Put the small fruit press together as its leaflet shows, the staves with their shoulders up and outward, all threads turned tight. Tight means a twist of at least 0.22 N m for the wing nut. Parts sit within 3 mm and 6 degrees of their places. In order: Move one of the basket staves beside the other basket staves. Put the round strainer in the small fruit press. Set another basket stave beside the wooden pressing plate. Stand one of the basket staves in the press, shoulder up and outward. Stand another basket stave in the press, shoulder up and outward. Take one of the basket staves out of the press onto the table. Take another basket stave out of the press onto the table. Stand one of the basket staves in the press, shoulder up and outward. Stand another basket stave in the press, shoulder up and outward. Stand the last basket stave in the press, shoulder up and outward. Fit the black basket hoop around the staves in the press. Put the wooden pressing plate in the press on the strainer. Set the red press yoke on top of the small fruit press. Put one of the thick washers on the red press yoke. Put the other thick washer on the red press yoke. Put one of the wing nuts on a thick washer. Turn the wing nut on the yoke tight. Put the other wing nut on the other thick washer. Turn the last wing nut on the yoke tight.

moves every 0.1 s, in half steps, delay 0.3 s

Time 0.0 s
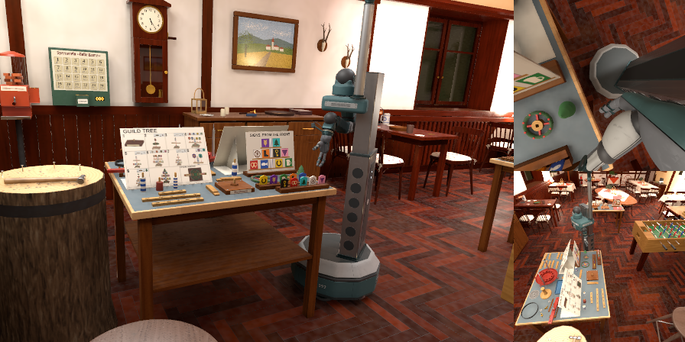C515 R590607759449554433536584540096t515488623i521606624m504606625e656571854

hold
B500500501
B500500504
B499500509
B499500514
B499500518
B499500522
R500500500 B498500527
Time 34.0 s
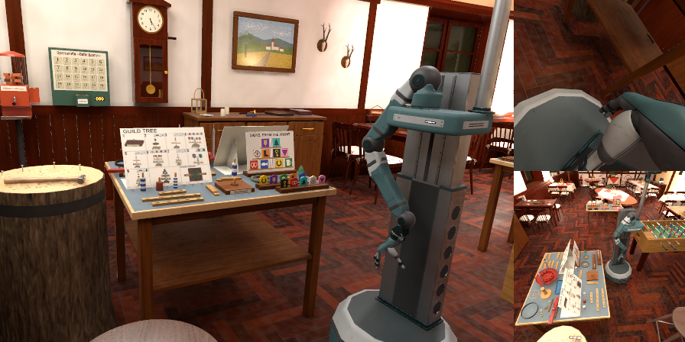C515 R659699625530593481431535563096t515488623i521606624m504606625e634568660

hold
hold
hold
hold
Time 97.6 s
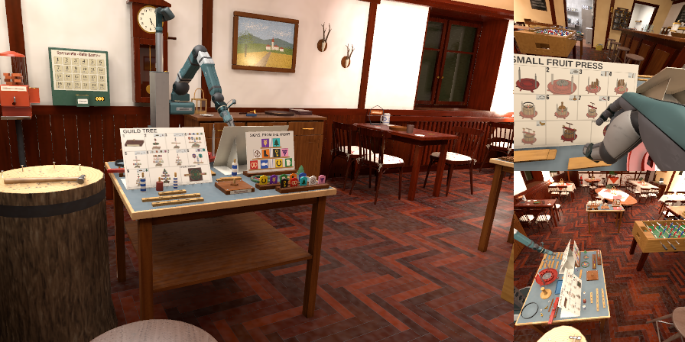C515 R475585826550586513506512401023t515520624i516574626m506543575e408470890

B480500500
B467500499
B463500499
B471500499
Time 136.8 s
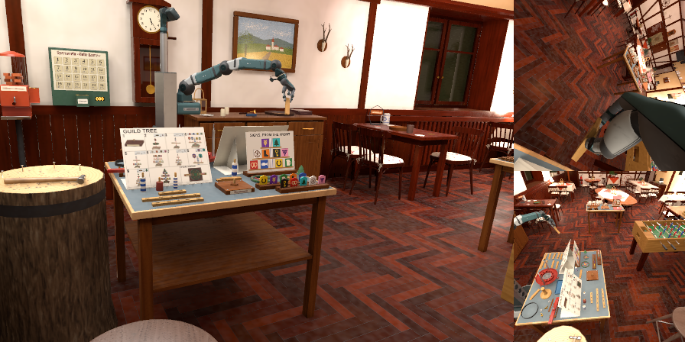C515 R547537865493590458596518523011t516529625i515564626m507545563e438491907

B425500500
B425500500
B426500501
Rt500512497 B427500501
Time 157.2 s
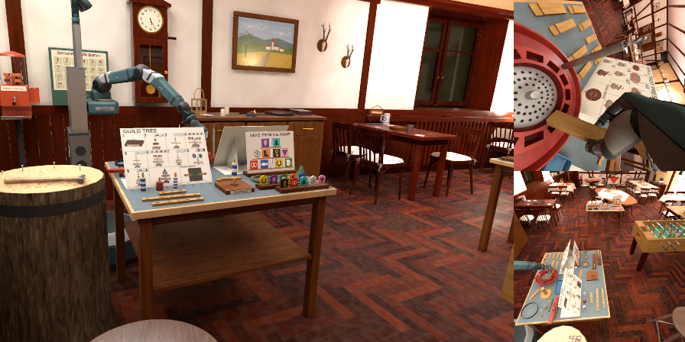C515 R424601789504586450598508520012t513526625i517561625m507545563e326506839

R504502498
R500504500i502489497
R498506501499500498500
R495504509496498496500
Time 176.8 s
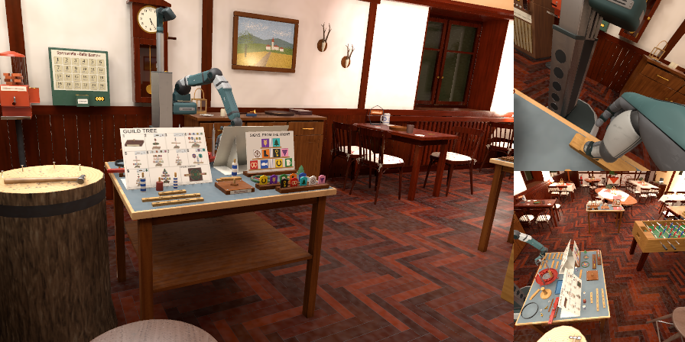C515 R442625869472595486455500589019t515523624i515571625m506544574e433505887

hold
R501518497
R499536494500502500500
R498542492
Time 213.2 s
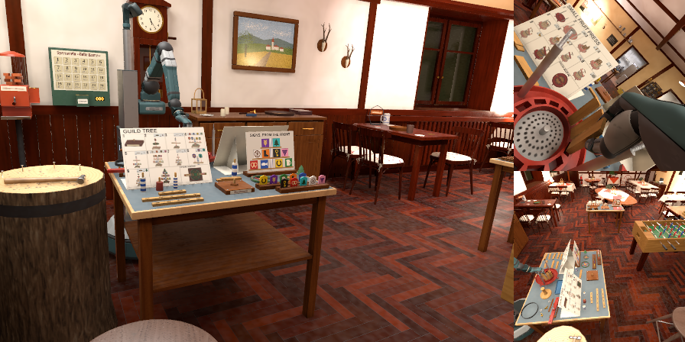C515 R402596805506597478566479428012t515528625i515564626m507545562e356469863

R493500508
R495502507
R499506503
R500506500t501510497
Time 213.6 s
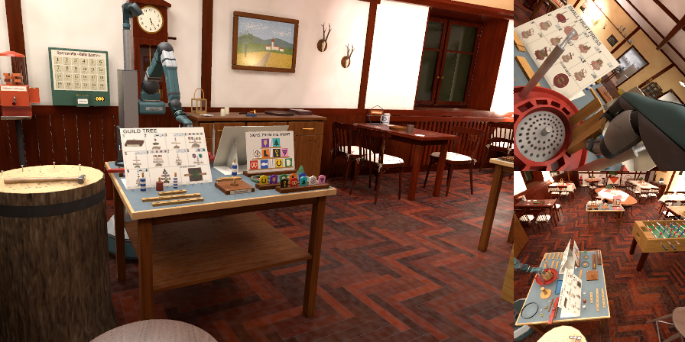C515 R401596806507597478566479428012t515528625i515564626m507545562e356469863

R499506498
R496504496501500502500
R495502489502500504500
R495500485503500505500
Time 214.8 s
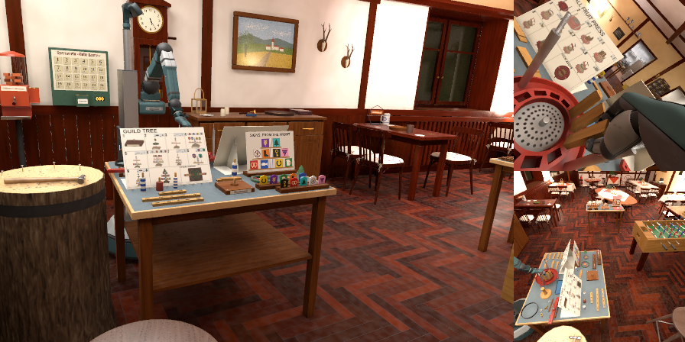C515 R399599801499599484567489427012t515528624i515564626m507545562e355471861

R499500498
hold
hold
hold
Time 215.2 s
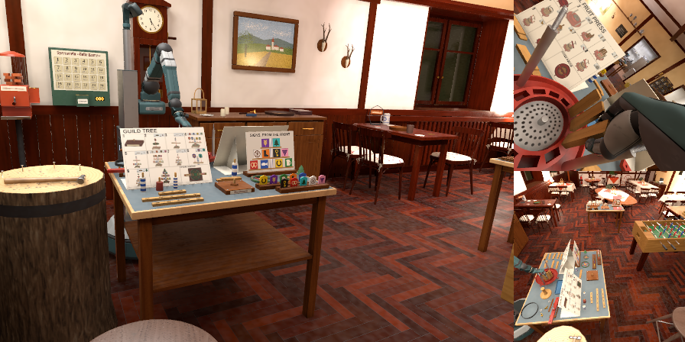C515 R399599800497599485567491427012t515528624i515564626m507545562e355471861

R503502496504500503500
R504502494509500505500
R505500493510500506500
R504500496507500505500t501507498i501493498
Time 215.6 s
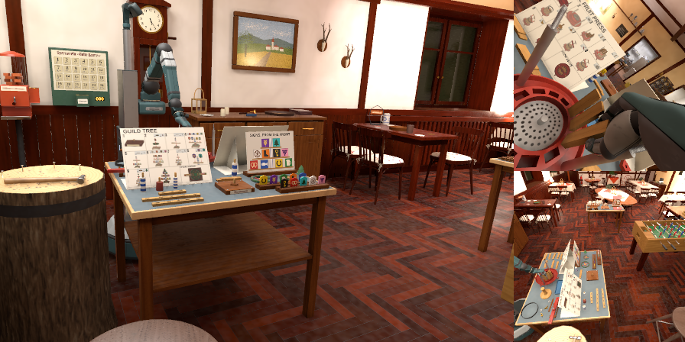C515 R399599800497599485567491427012t515528624i515564626m507545562e355472861

R501500497504500503500t500502499i500498499
R500500500t500499500i500501500
Rt500497500i500503500
Rt500495500i500505500
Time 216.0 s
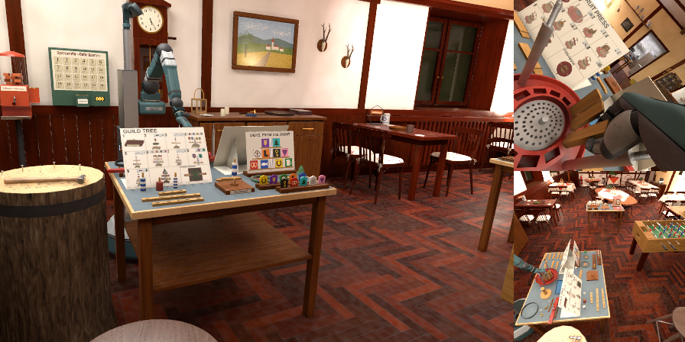C515 R400599799493599491568498426012t515528624i515564626m507545562e355472860

Rt500495500i500507500m500499505
Rt500498500i500504500m500499506
Rm500500506
Rm499500506
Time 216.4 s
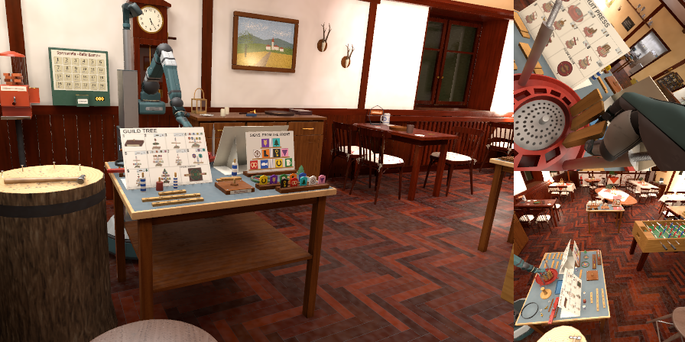C515 R400599799493599492568498426018t515524624i515568626m507545563e355472860

Rm499500506
Rm500499504
Rm500500502
Rm500500501
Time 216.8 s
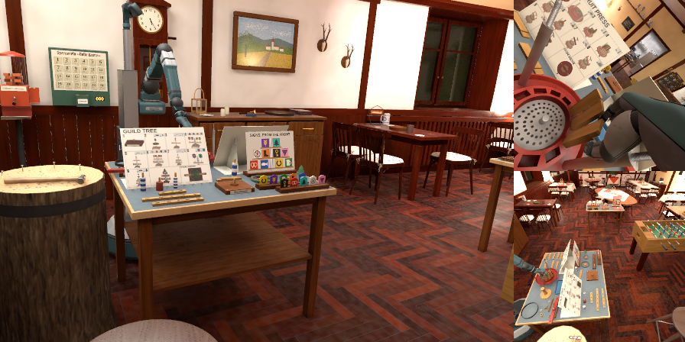C515 R400599799493599492568498426020t515522624i515571626m506544570e355472860

Rm500500501
hold
hold
hold
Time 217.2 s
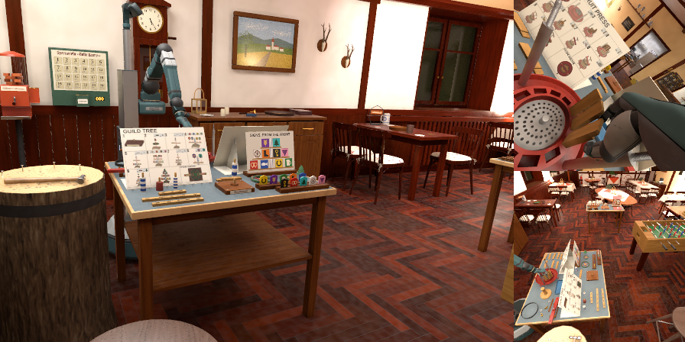C515 R400599799493599492568498426020t515523624i515571626m506543573e355472860

R499476498
R499452498
R504440507
R512440521502500499500
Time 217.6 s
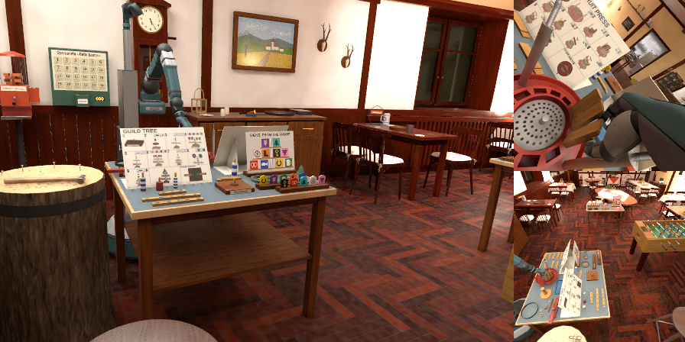C515 R400599799493599492568499426020t515523624i515571626m506543574e355471861

R528448544503498496500
R543458568504496494500
R547464582505494493500
R547466586505494493500
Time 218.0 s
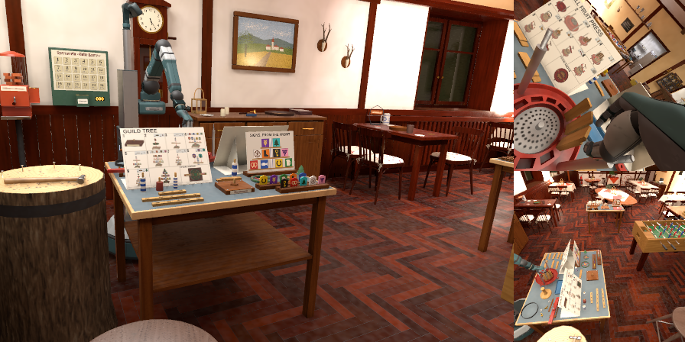C515 R402586802494600492568498427020t515523624i515571626m506543574e352463869

R550474587507492492500
R551484591507492492500
R554498592507492492500
R555512589510492493500
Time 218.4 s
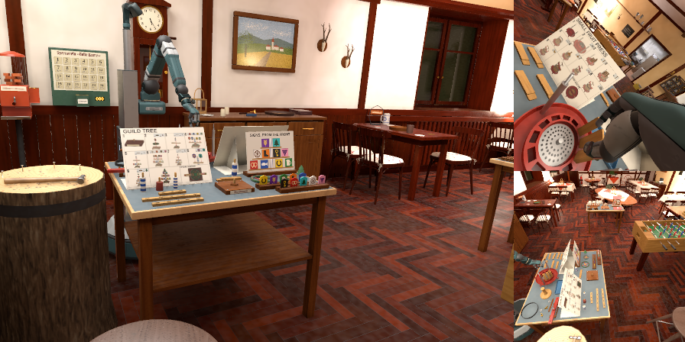C515 R411579819500600495571497430020t515523624i515571626m506543574e352457880

R558526585510492493500
R557536583508492494500
R554546583508492494500
R551550580508492494500
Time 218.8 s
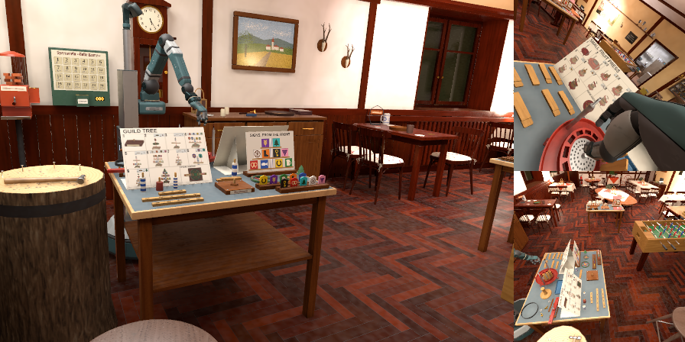C515 R422579838505600501575497434020t515523624i515571626m506543574e356456885

R548552579508492494500
R546552580508492494500
R542552582508492494500
R539552583508492494500
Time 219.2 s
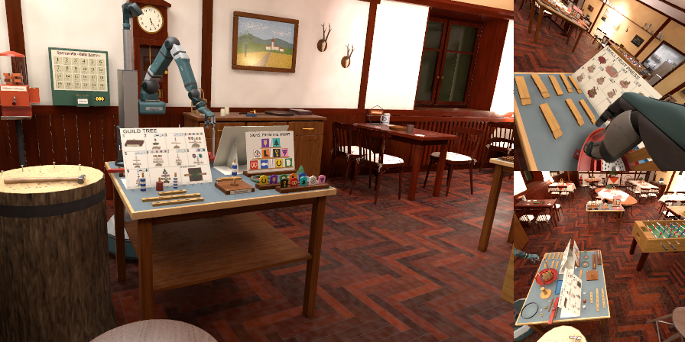C515 R433589855509599508579497438020t515523624i515571626m506543574e367462887

R537552584508492494500
R534552586509492496500
R530552588509494496500
R526550585509494496500
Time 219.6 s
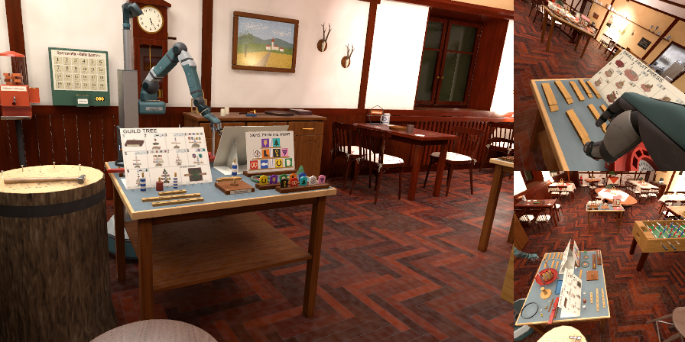C515 R441600872512598514582498443020t515523624i515571626m506543574e378470892

R519544575507494496500
R515534562507494496500
R507520537
R503506514
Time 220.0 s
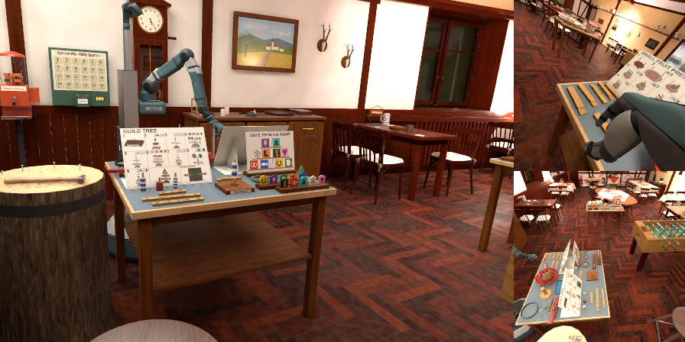C515 R447611890514597521585499448020t515523624i515571626m506543574e387479898

hold
hold
hold
B505500500
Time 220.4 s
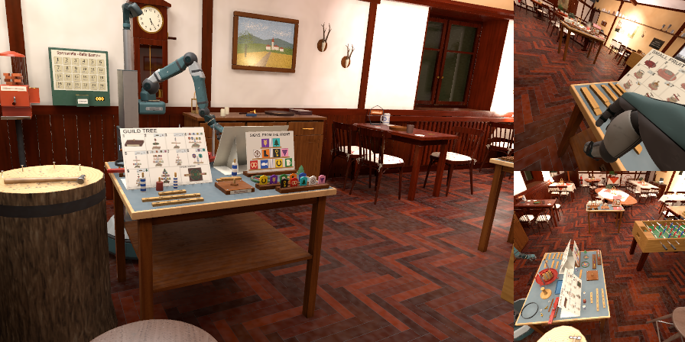C515 R448615896514596524586500449020t515523624i515571626m506543574e389481900

B514500500
B523500500
B532500500
B541500500
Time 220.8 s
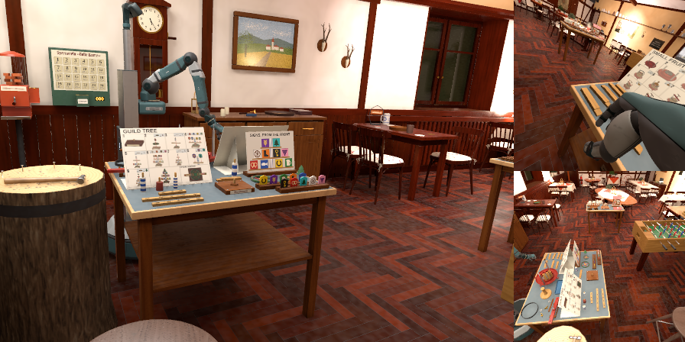C515 R449614897515596524586499449020t515523624i515571626m506543574e391481902

B549500500
B556500500
B561500500
B565500500
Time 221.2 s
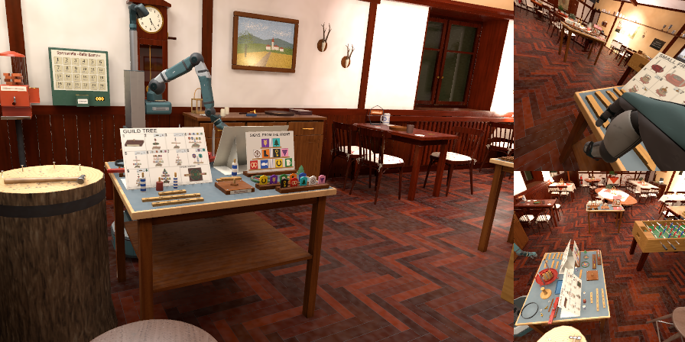C515 R462615904515596524586500449020t515523624i515571626m506543574e406481909

B567500500
B569500500
B570500500
B568500500
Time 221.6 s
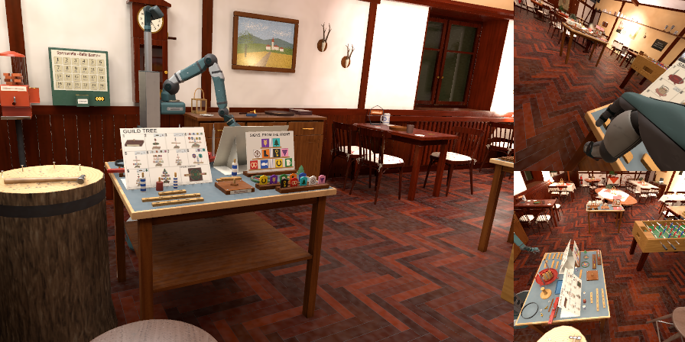C515 R486615916514596524586500449020t515523624i515571626m506543574e430481922

B566500500
B561500500
B556500500
B550500500
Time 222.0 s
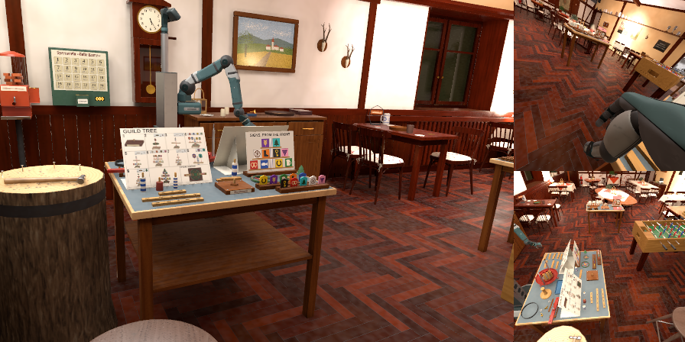C515 R513615930514596524586500449020t515523624i515571626m506543574e457481935

B542500500
B534500500
B524500500
B515500500
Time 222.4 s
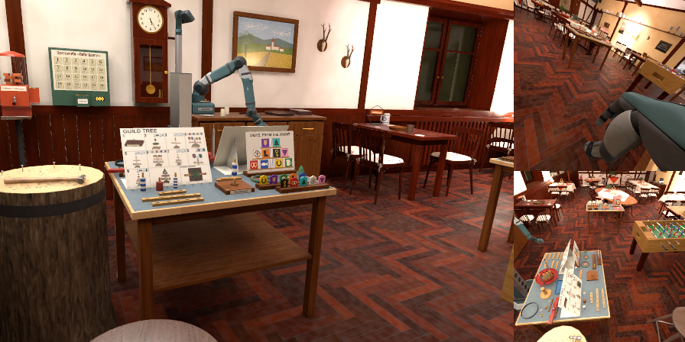C515 R534615941514596524586500449020t515523624i515571626m506543574e476481946

B506500499
B500500492
B499500480
R499500498 B500500465
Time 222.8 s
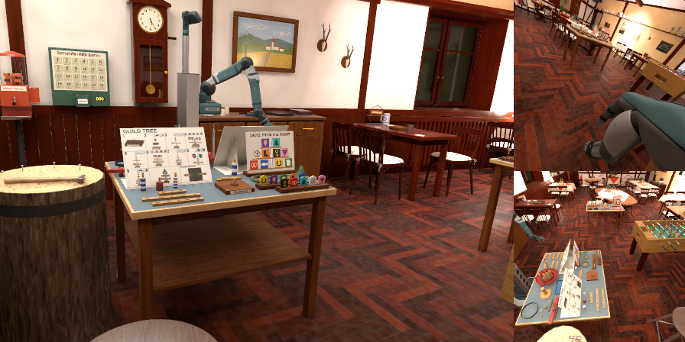C515 R542615945514596524586500449020t515523624i515571626m506543574e483481949

B500500453
B500500442
R499498498 B500500433
R499500498 B500500428
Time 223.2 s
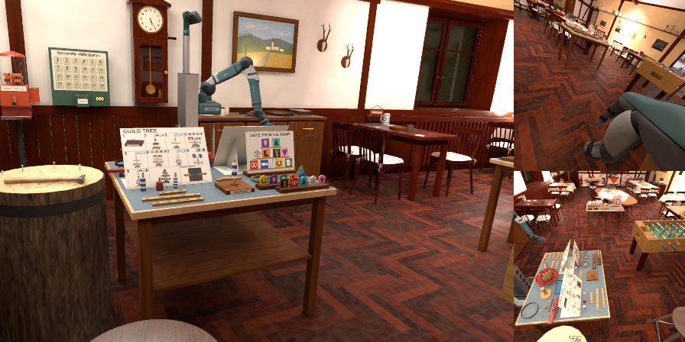C515 R540615934516596522582500443020t515523624i515571626m506543574e482481941

B500500426
B500500425
B500500427
B500500433
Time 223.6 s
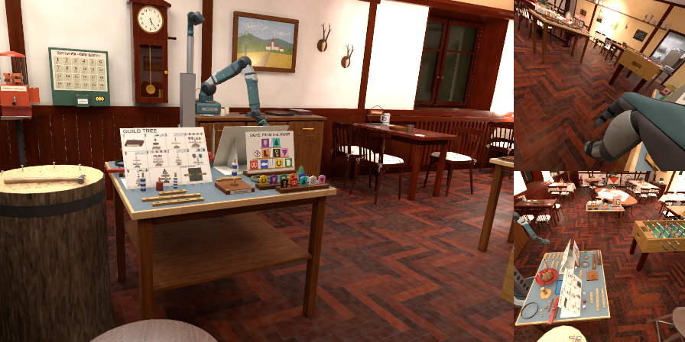C515 R533615906520596519569500428020t515523624i515571626m506543574e477481924

B500500440
B500500450
B500500462
B500500476
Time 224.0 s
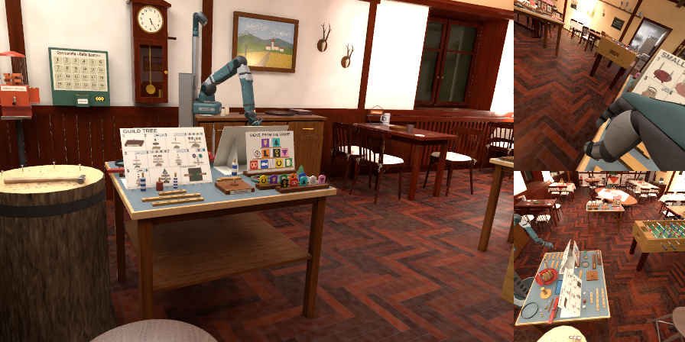C515 R520615879524596514552500415020t515523624i515571626m506543574e469481909

R501500502 B500500489
hold
hold
R501522497 B500500500
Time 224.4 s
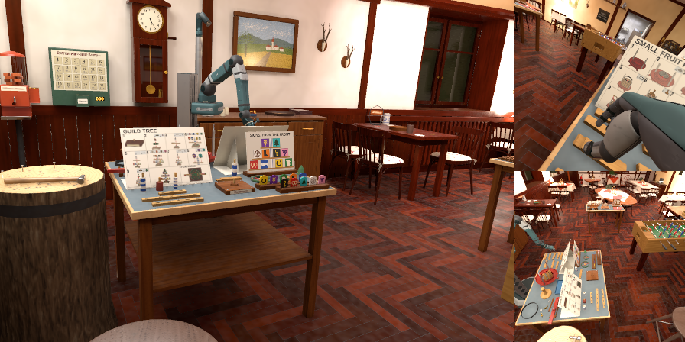C515 R512615867525596512543500410020t515523624i515571626m506543574e465481903

R502542495502502499500
R502544495
R503532496501502497500
R501520497
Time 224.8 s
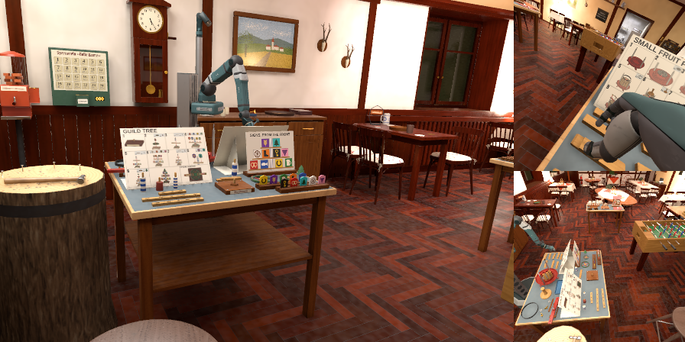C515 R512618867525596512543500410020t515523624i515571626m506543574e467485902

R499512498
R499506498
R500502500
hold
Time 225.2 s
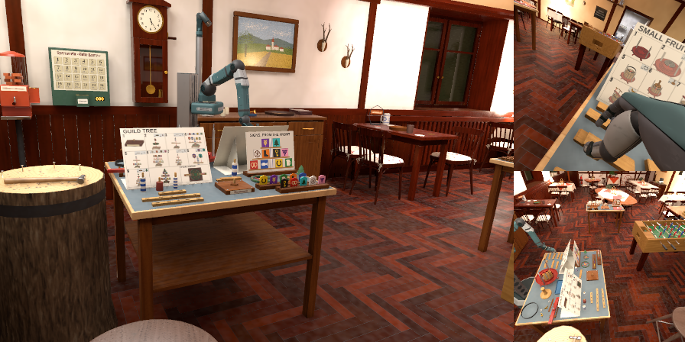C515 R513624866526596512542500409020t515523624i515571626m506543574e469490900

hold
hold
R501518497500500500500
R501536497
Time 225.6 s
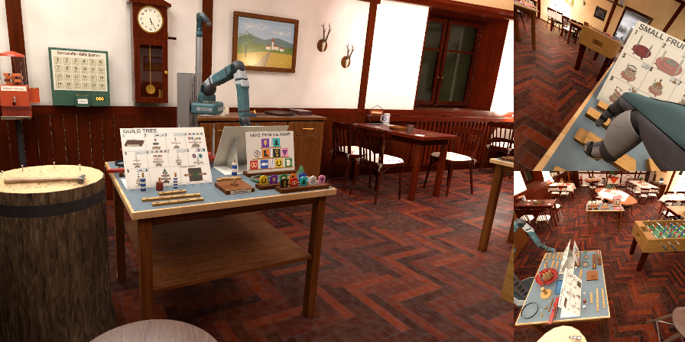C515 R513625866526596512542500409020t515523624i515571626m506543574e469490900

R503542496
R503536496
R501520497
hold
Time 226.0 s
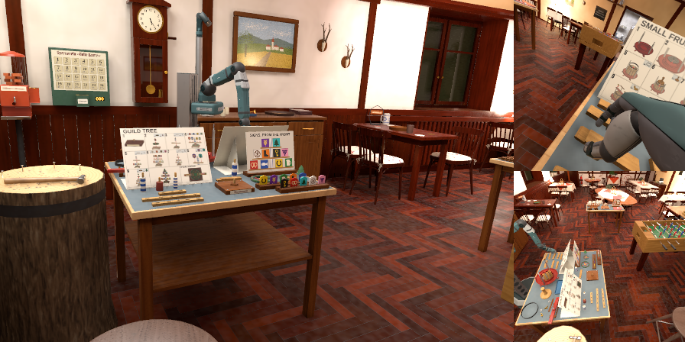C515 R513630866526596512542500409020t515523624i515571626m506543574e470496898

R500502500t500505500i500494500
hold
Ri500494500
Rt500505500i500494500
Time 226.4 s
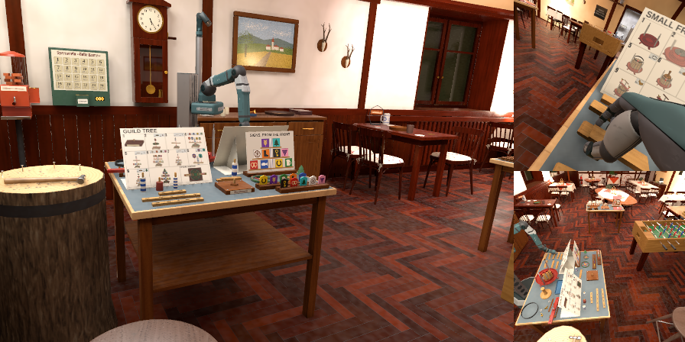C515 R513633866526596512542500409020t515522624i515571626m506543574e471498897

Rt500505500i501494500
Rt500502500
R498502501t500502499i501497499m500500499
R498494501i500497499
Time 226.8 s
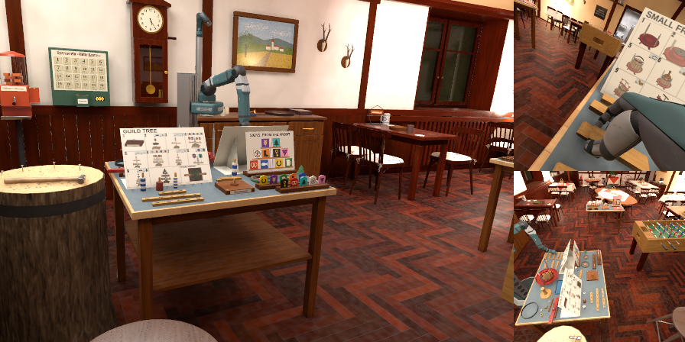C515 R513633866526596512542500409013t515526625i515565626m506543574e471498897

R497484499m500500498
R494470496
R489460496499500503500
R486452494
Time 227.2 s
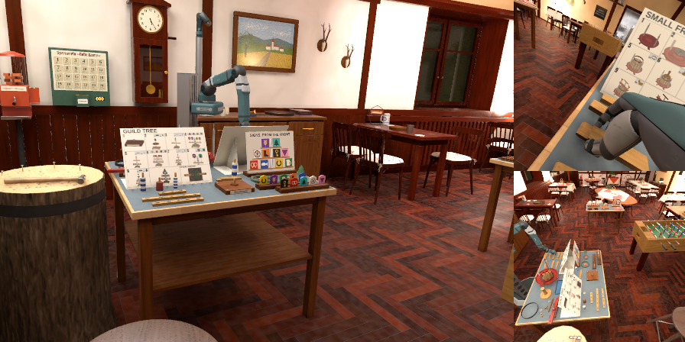C515 R513632866526596512542500409013t515526624i516564626m506543573e471496898

R480450492500500504500
R474452488498500505500
R469458486498500505500
R465462484496500506500
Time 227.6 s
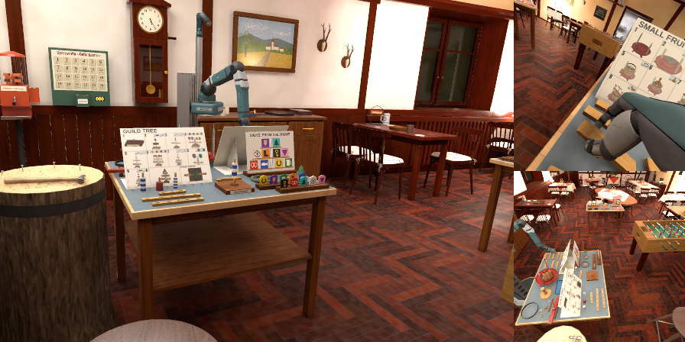C515 R511624865525596511541500409013t515526624i515564626m506543572e466487899

R460466482497500508500
R457472481497500508500
R454478480497500508500
R453486481497500508500
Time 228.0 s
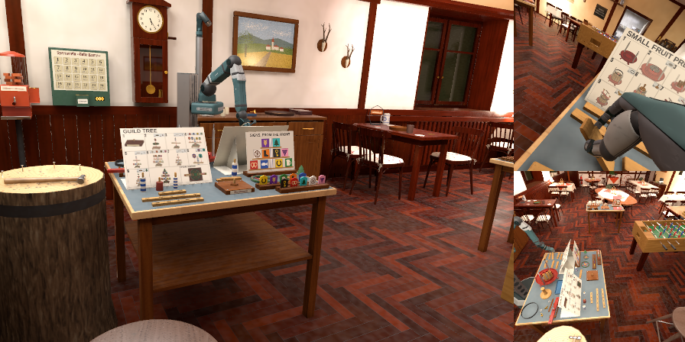C515 R503615861521597509541500409013t515526624i515564626m506543572e460479900

R451490477495500509500
R451496477495500509500
R454500478497500508500
R460502482497500508500
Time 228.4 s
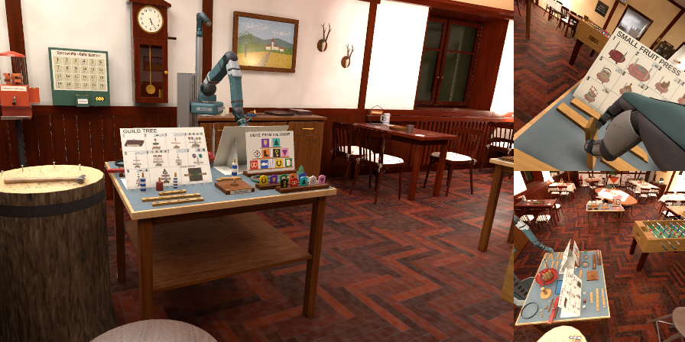C515 R494610857515599507541500409013t515526624i515564626m506543572e454475899

R471504486
R483504493499500503500
hold
hold
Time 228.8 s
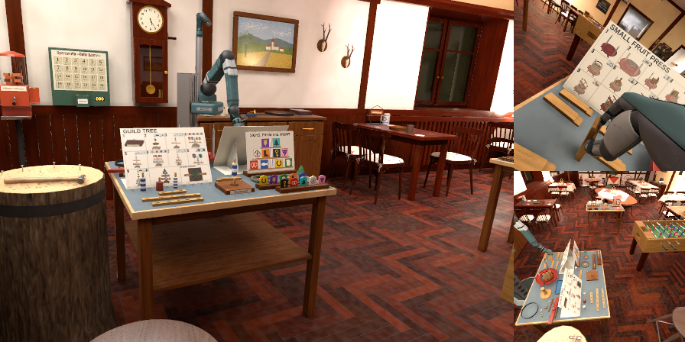C515 R485610853510599504542500409013t515526624i515563626m506543572e450475897

hold
R493476495498500501500t501507499i501495498m500500498
R480454487496502502500t501510498i501492497m500500497
R454448478495504503500i501491497m500500497
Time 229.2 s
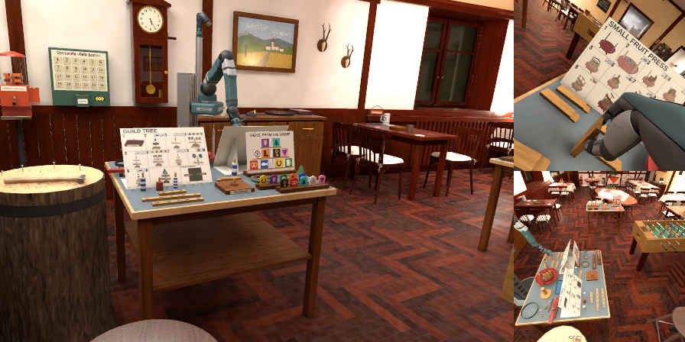C515 R483611852509600504542500409013t515526624i515563626m506543572e449475897

R431452469491508504500t501510498m500500497
R418454465490508507500m500500497
R412454466490508507500t501511498i502490498m500500497
R409456474490510507500t501513497i502488497m500500497
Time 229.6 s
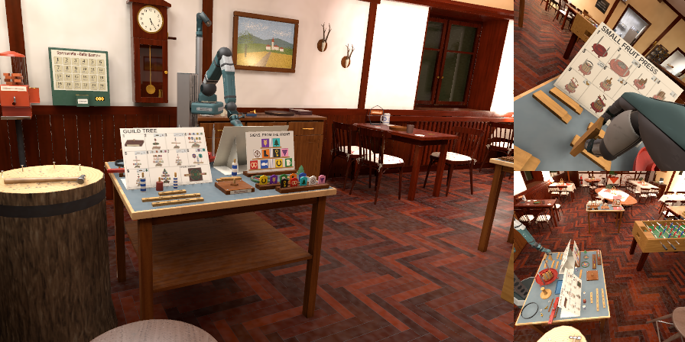C515 R477602848508600500539497408012t516527624i515563625m507544569e442467900

R405460480491510509500t501514496i502486495m500500497
R401462489491510509500t501516495i502484494m500500497
R400464496489510510500t502518495i503482494m500501498
R401464498490510512500t501520494i503481493
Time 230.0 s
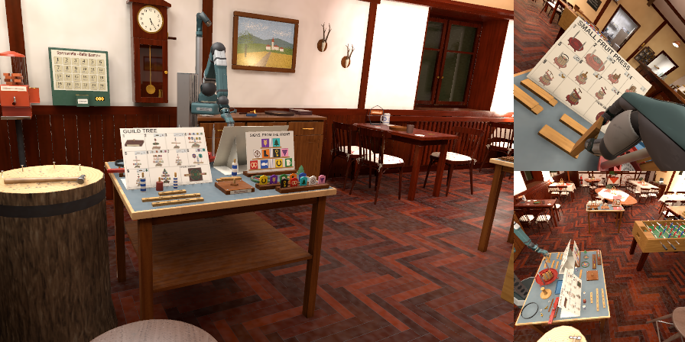C515 R458592842503600493533492406011t516527624i516563626m507544566e431460904

R400464496490510512500m500501499
R404464481491510513500
R409464465491508513500
R416466448491506513500
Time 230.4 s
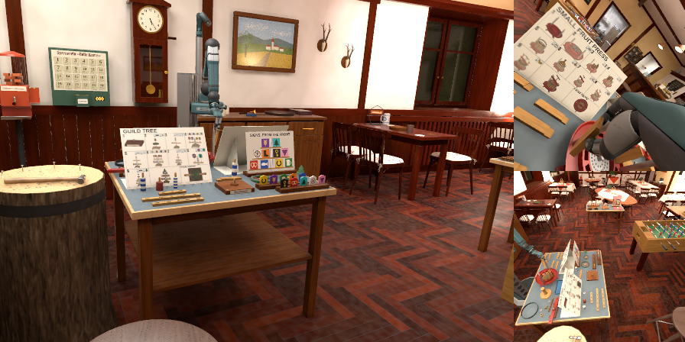C515 R438584840495599485527487405011t516528624i515563625m507545563e421455910

R420468437494506514500
R425472434494504514500
R431474438493504512500
R447480452495504509500
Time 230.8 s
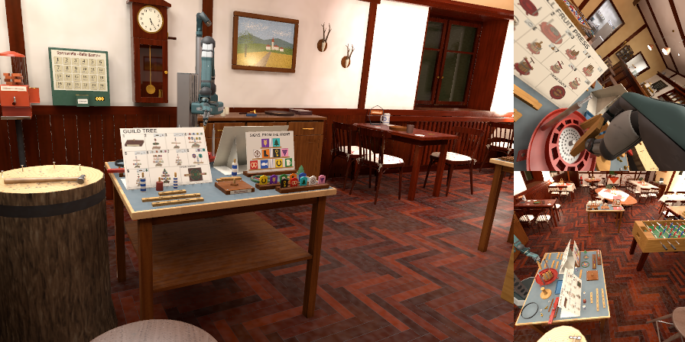C515 R420577831485597479523483404011t515528624i515563625m507545563e415454912

R463486469496502506500
R479492484t502517496i503484495
R488496490t501511497i501489497
R494498496498500501500t501509498i501491498
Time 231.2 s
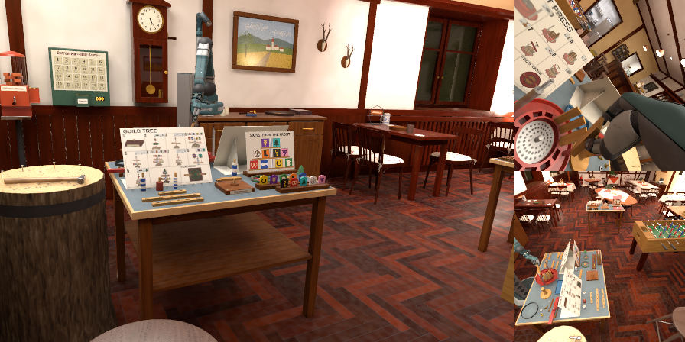C515 R407572819478595476522481404011t515528624i515563625m507545563e411455909

hold
R498500501
hold
hold
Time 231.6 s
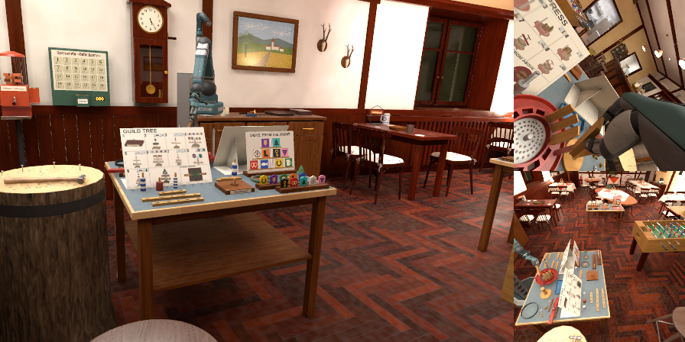C515 R405571817476594475522480405012t515527624i515564626m507545563e411455909

hold
R506498526504500500500
R515500553508498498500
R522500576510498497500
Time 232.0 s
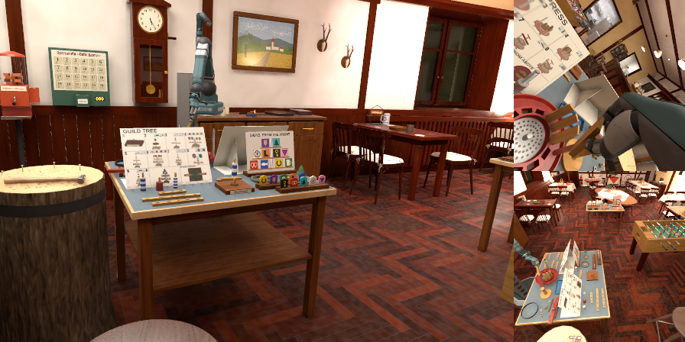C515 R405571817476594475522480405012t516527624i515564626m507545563e411455909

R525500588512498496500
R525502592514498497500i502489497
R522502590514498497500t501511497i502487496
R517502576512498496500t501514496i502485495
